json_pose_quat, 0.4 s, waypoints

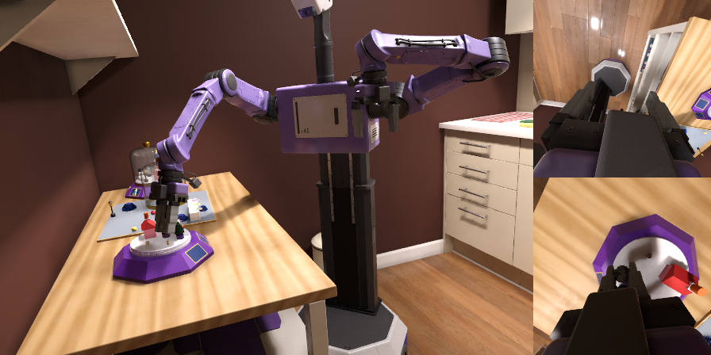R 709 -231 107, 37 0 -93, 0 -100 0, 25. L 361 250 303, 0 0 -100, 71 -71 0, 94. Base. Camera 1391 497 459, -84 -49 -24, -48 87 -10
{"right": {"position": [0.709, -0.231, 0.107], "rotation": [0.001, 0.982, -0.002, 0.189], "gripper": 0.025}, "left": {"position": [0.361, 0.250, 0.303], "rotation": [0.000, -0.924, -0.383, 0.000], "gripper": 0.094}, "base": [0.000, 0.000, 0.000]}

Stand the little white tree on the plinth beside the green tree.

{"right": {"position": [0.710, -0.228, 0.099], "rotation": [0.000, 0.982, -0.005, 0.189], "gripper": 0.000}, "left": {"rotation": [0.000, -0.925, -0.380, -0.002]}}
